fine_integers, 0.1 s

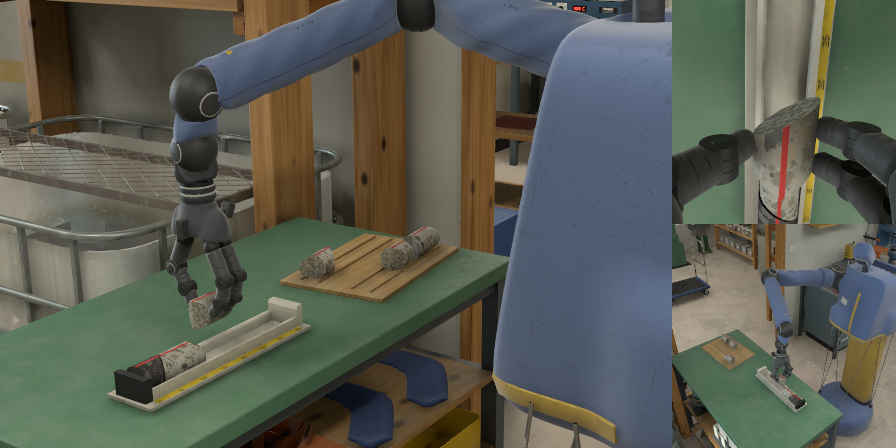R 790 92 970, -1 0 -100, -100 -8 1, 42, tips 0 -32 176, 15 32 178, -15 32 178. Base. Camera -568 1261 1644, 64 -71 -29, -75 -66 -3
78994,9161,96983,23041,-21209,-98,4174,0,-3206,17607,1517,3216,17770,-1517,3220,17778,0,0,0

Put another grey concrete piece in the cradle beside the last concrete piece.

78824,10051,96166,23091,-21241,-90,2714,0,-858,16831,1517,1219,17170,-1517,1405,17278,1,-2,-1
